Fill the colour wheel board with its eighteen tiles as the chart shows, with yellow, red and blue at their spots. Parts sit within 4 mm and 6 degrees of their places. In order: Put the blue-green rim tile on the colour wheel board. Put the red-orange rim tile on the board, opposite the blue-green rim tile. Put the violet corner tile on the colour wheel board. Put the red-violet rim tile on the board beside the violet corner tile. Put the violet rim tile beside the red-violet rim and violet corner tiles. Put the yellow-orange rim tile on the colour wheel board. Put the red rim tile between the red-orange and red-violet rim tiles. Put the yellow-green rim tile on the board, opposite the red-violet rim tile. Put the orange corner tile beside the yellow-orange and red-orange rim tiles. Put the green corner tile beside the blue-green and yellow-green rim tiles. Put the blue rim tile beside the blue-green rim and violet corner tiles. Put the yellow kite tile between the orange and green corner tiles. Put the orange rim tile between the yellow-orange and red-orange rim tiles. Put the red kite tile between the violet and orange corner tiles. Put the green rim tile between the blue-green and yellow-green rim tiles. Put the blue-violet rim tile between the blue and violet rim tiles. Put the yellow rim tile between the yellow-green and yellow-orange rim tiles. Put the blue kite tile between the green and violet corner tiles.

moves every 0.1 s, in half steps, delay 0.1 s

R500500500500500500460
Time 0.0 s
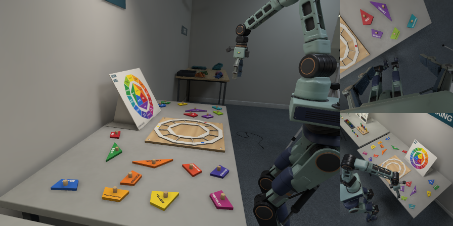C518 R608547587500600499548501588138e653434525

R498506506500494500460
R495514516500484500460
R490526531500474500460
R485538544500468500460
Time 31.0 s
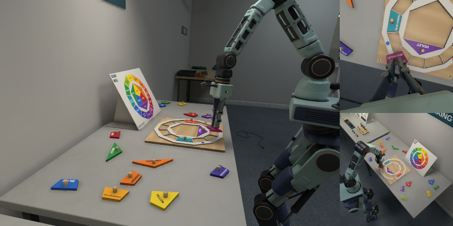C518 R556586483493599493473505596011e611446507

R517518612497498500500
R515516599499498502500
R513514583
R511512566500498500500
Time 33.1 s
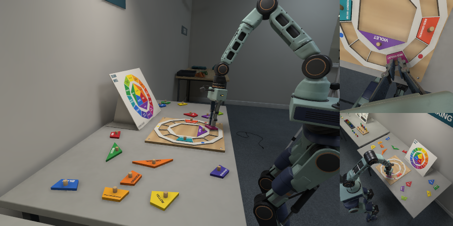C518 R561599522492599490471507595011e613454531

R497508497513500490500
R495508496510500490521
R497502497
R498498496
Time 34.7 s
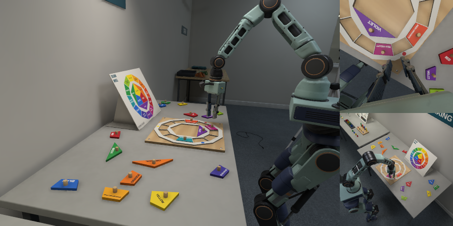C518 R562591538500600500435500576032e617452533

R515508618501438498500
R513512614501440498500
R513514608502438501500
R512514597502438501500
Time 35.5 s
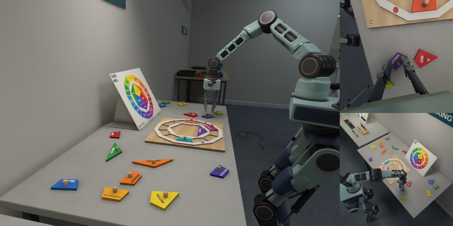C518 R567595579500600499400500502032e631467560

R500502510502494501500
hold
hold
hold
R496514502
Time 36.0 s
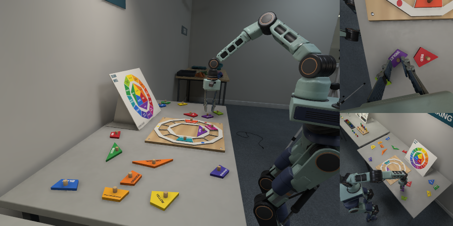C518 R568596581500600500400500498032e632469561

R492530504
R492534504
R496528505500500500468
R500516503
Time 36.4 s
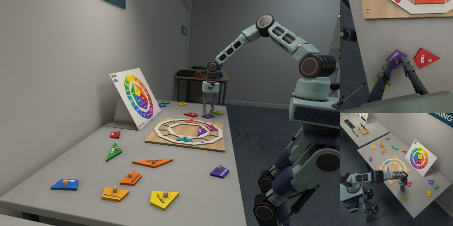C518 R566601581500600500400500498032e629472562

R500506500
hold
hold
hold
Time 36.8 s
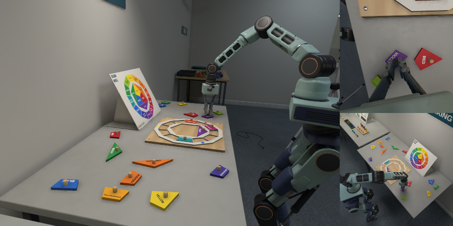C518 R566603582500600500400500498012e629474563

R500494500
R500470500
R500444497500502500500
R500438484500518500500
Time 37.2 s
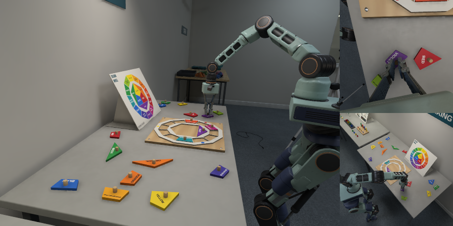C518 R566600582500600500400500498012e630472562

R498446470497538500500
R497462453497552500500
R497478441496560502500
R495492429496564502500
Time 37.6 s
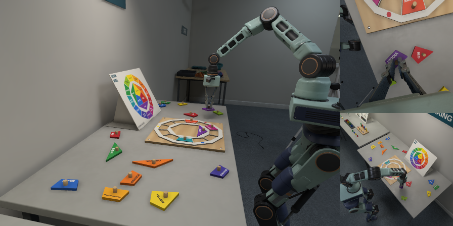C518 R566589577499600499401499517012e631462556

R496498422496564502500
R494500418496566502500e484472456
R495498417496564502500e484472453
R496500419496564502500
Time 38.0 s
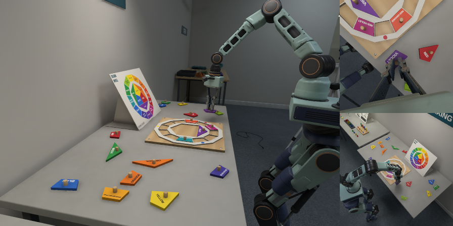C518 R565587559497600498425499566012e628455546

R496500419497566503500
R495502417496566505500
R495502417499564504500
R495506417499564504500
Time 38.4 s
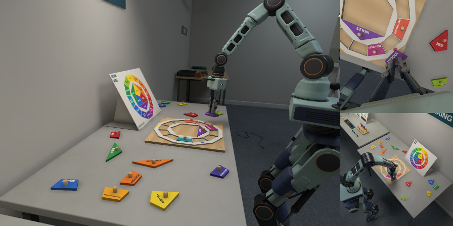C518 R564587543494600498459499591012e623449533

R494506418499564504500
R495508417499566504500
R495508417500566503500
R493508422500564503500
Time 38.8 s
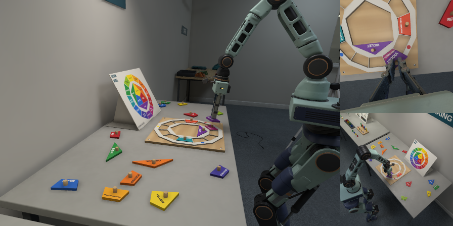C518 R563589523490599502513499599012e617445516

R495508429500562503500
R497508441500556503500
R497508456500546503500
R498506470500532503500
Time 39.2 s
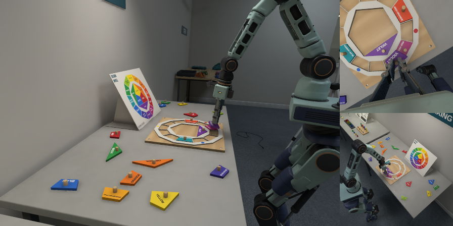C518 R562591509490599507552499586012e612445498

R498502483500516500500
R501500493500506500500
R498500499500502500500
R500500500
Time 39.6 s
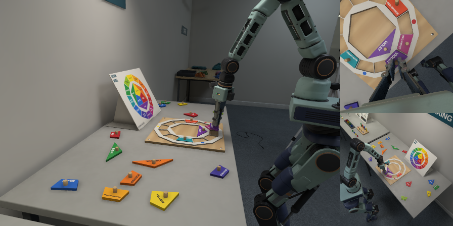C518 R562592504491599510568499573012e611445492

hold
R500502500
R500512503
R500524503
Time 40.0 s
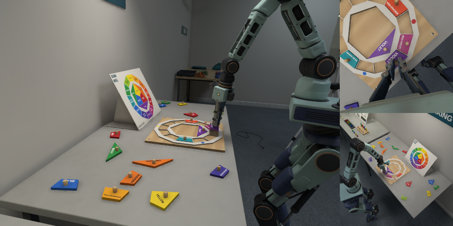C518 R562592504491599510568499573012e611445492

R500526503
R500522503
R500516500
R501510498
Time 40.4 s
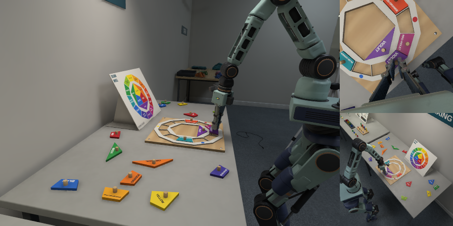C518 R562597504491599510568499573012e607448492

R503506493498500499500
R505504491
R501506496495500493500
R500506500489500488500
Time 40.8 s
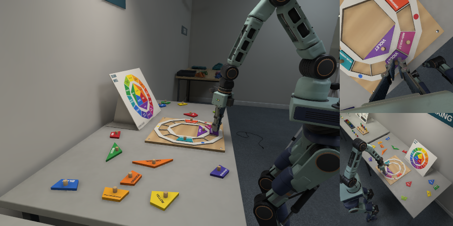C518 R562598503492599509568499573012e606449491

R497508503487500487500
R496508505489500491520
R497504503494500495500
R499498502
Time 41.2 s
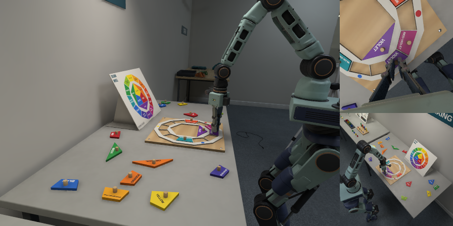C518 R562600504500600501568499573012e603452501

hold
hold
hold
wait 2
R502480501
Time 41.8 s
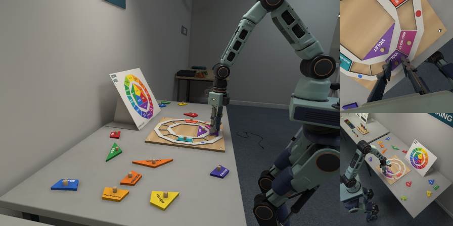C518 R562599504501600500568499573032e603452501

R502460501
R500450500
R500456500
R500468500
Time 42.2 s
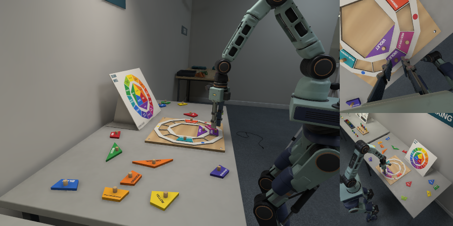C518 R562592504500600500568499573032e608448501

R500482500
hold
hold
hold
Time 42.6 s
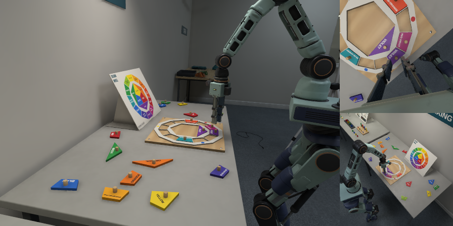C518 R562588504501600500568499573032e611445501

B501501501
B502504502
B504508504
B507512506
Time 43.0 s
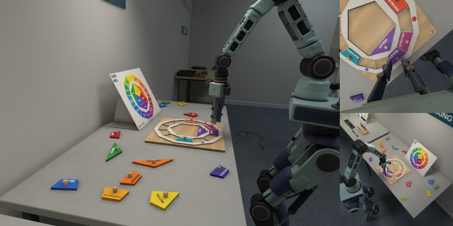C518 R561588503501600500568499574032e611445500

B510516509
B512521511
B514525513
R498500499 B516527514
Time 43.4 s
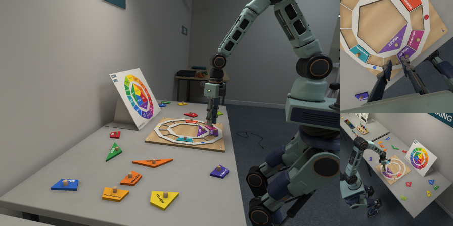C518 R554588496501600500566499575032e604445495

B517530516
B518532517
B520535519
B521536519
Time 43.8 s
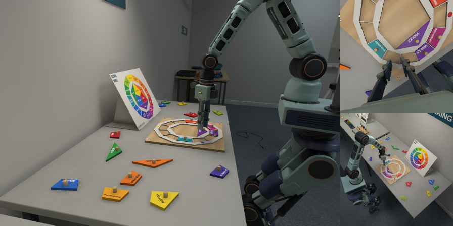C518 R539588481501600500562499579032e591445483

B522538520
B522539520
B521538520
B521537520
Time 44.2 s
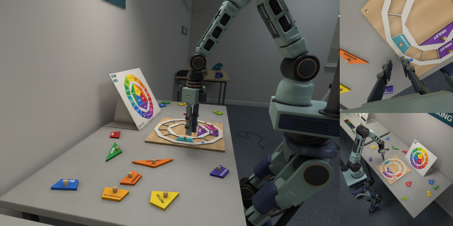C518 R524588462501600500557499582032e576445468

B521537520
B521536519
B520534518
B519532517
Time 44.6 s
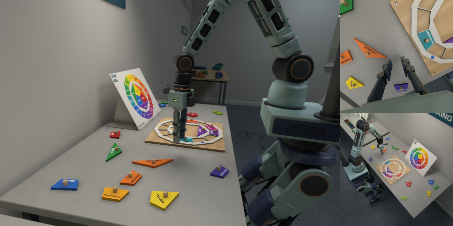C518 R510588444501600501552499585032e561445453

B517529516
B515527514
B513524513
B511520511
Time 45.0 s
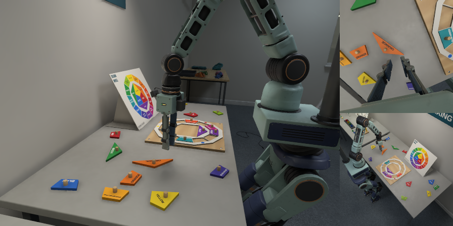C518 R500588429501600501548499588032e550445439

B509516508
B507512506
B505508504
hold
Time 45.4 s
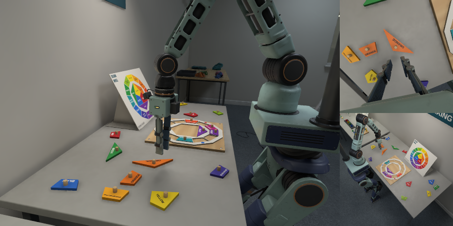C518 R496588421501600501546499589032e545445432

hold
hold
hold
hold
R489502488500516500500
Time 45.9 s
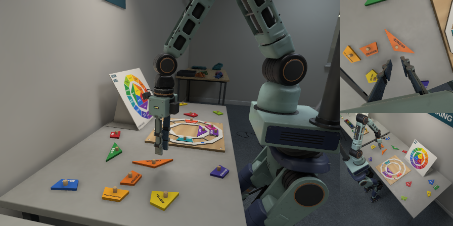C518 R495588421501600500546499589032e544445431

R473504476500532500500
R456510459500546500500
R442512445500556500500
R426516430499560502500
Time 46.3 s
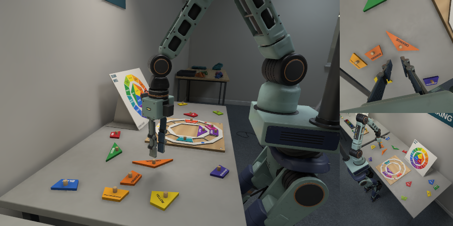C518 R490589416501600500564499577032e541448426

R415518418499562502500
R415518421499560502500
R423518427500558503500
R438516442500552503500
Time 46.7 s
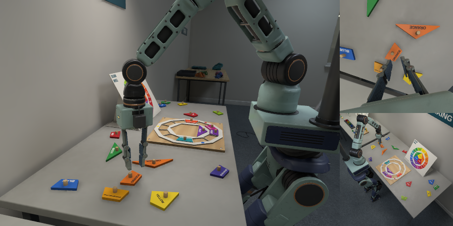C518 R475592401501600500589499546032e532460413

R451514453500544503500
R465510470499530502500
R480506484499516502500
R491502492
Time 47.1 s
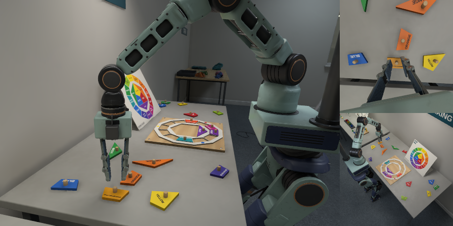C518 R462595389501600500600499510032e528470404

hold
hold
hold
hold
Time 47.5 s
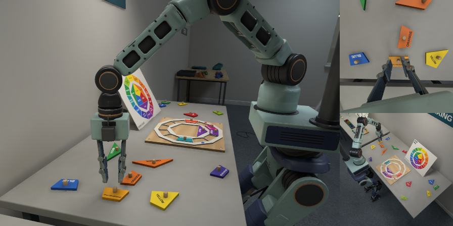C518 R460596388500600500600500507032e528471404

R504506495500502500500
R507512488
R509522486500502500500
R505526491
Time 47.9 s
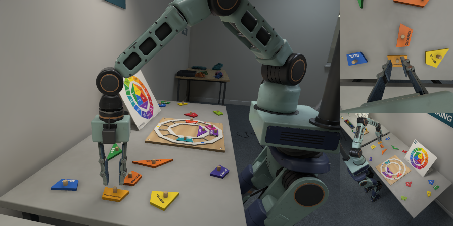C518 R461597386500600500600500506032e528472403

R502528494
R503524497499500502468
R501514498
hold
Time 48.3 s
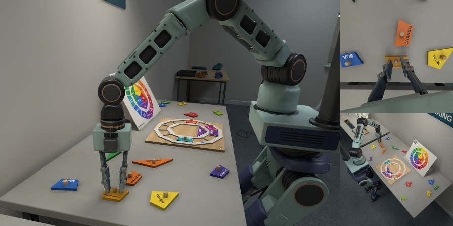C518 R462603385500600500600500506029e526475402

hold
R500500500
hold
R500494500
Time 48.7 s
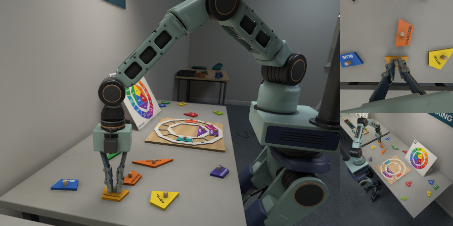C518 R462603385500600500600500506011e526475402

R502466501
R501436506
R505426522500494500500
R513436541500488500500
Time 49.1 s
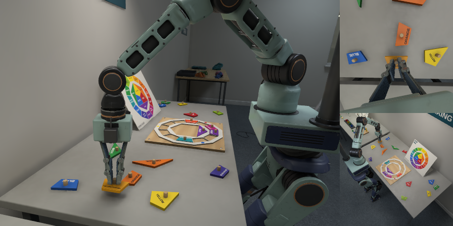C518 R462594386499600499600501506011e529470403

R518456566500484500500
R525474587500480500500
R529490604497478500500
R531498615497478500500
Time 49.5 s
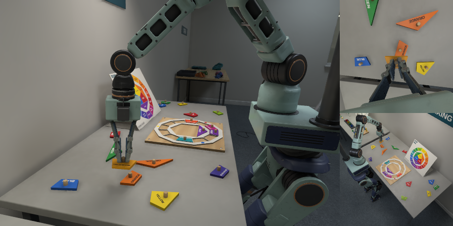C518 R467586402498600499598502520011e534459412

R531500618499478502500
R532500616499478502500
R534500617500480500500
R534500620498480499500
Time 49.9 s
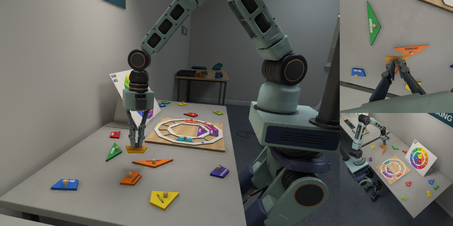C518 R473585424497600496594504533011e536452427

R532500616498478499500
R532500616498478499500
R532500619500478500500
R532500616499480502500
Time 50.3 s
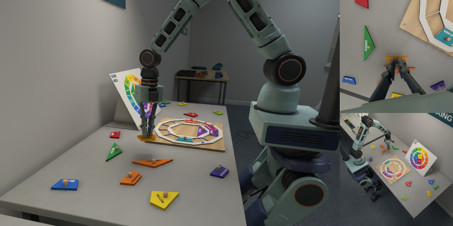C518 R481585453498600494586505550011e539449443

R532500616497480500500
R532500619498478499500
R532500619498478499500
R532502619499478502500
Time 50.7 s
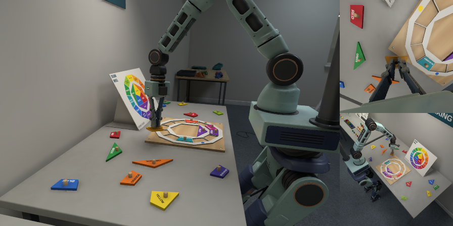C518 R488585478499600492577506563011e542449459

R533502615497478500500e522516574
R534504617498478499500
R532510619500480500500
R532516616500480500500
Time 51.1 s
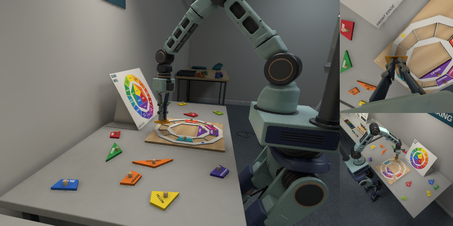C518 R495586504500599490566508575011e547453475

R530516609497478500500
R528516599497478500500
R523516580500482500500
R516514559501486498500
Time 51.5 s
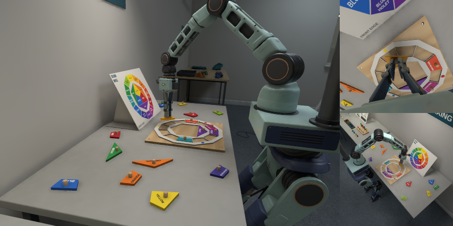C518 R502590526502599487553510584011e549461489

R510510542501490498500
R507506526500494500500
R502502510
hold
